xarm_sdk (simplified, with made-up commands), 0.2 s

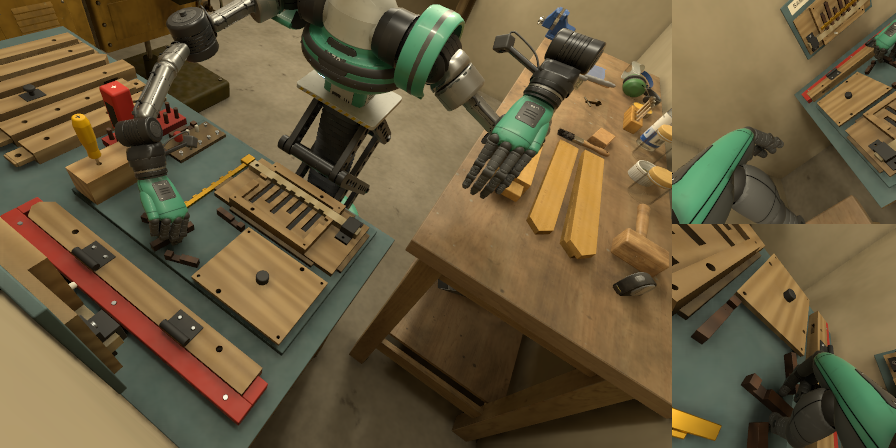R 652 -30 839, 25 -4 -97, 16 99 1, 12, tips 15 28 124, 15 66 125, 6 44 75, -10 41 66, -22 39 59. L 314 441 1141, 0 0 -100, -100 1 0, 96, tips 15 12 123, 21 -106 124, 4 -106 125, -13 -107 122, -28 -104 102. Base. Camera 907 410 1515, -61 -20 -77, -54 82 21
right.set_servo_cartesian([652.0, -29.8, 839.1, 179.6, 14.8, 170.4])
right.set_gripper_position(106)
right.move_thumb(14.8, 27.6, 124.0)
right.move_index(15.1, 65.7, 125.1)
right.move_middle(6.4, 43.6, 74.6)
right.move_ring(-9.9, 40.5, 65.8)
right.move_little(-21.7, 39.1, 59.4)
left.set_servo_cartesian([314.1, 441.3, 1140.8, -179.9, -0.2, -90.6])
left.set_gripper_position(850)
left.move_thumb(15.0, 12.0, 123.1)
left.move_index(21.1, -105.7, 124.2)
left.move_middle(4.0, -106.2, 125.3)
left.move_ring(-12.6, -106.9, 121.5)
left.move_little(-28.2, -104.4, 102.2)
base.move(0.0, 0.0, 0.0)

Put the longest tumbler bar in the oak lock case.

right.set_servo_cartesian([652.0, -30.0, 839.1, 179.6, 14.8, 170.4])
right.set_gripper_position(70)
right.move_thumb(14.8, 31.6, 124.0)
right.move_index(15.1, 61.7, 125.1)
right.move_middle(6.3, 43.5, 74.6)
right.move_ring(-10.0, 40.8, 65.8)
right.move_little(-21.3, 39.6, 59.2)
left.set_servo_cartesian([314.0, 441.1, 1140.9, -179.9, -0.2, -90.6])
base.move(0.0, 0.1, 0.0)
